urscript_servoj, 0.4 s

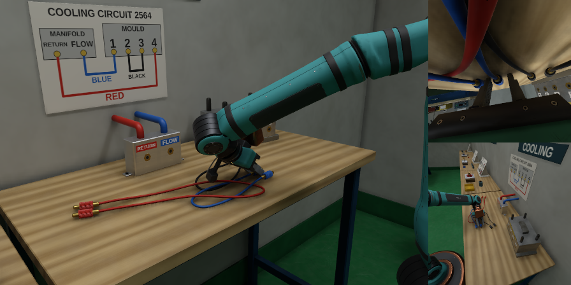R joints -12 0 119 -41 93 132, 539 -44 15, -26 -72 -64, 94 -34 0, 34. Camera 239 853 383, 41 -86 -29, -90 -43 -2
servoj([-0.2154, -0.0003, 2.0729, -0.7076, 1.6235, 2.3052])
rq_move(176)

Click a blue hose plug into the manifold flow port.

servoj([-0.2131, -0.0029, 2.0730, -0.7026, 1.6191, 2.3017])
rq_move(255)
